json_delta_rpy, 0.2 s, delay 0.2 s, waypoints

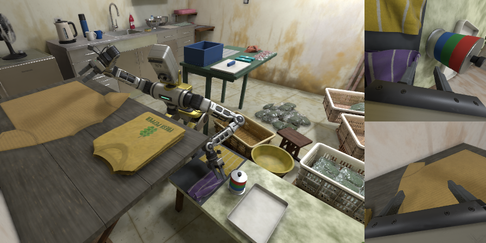R 514 -226 640, 81 -35 -46, -39 -92 1, 110. L 261 528 62, 17 60 -78, 18 76 62, 45. Base. Camera 1018 773 1003, -68 -47 -56, -56 83 -2

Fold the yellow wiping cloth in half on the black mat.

{"right": {"position": {"x": -0.1, "y": -0.1, "z": 0.2}}, "left": {"position": {"x": 84.5, "y": -54.6, "z": 8.7}, "rotation": {"roll": -23.5, "pitch": -4.3, "yaw": -1.8}, "grip": 0.48}}
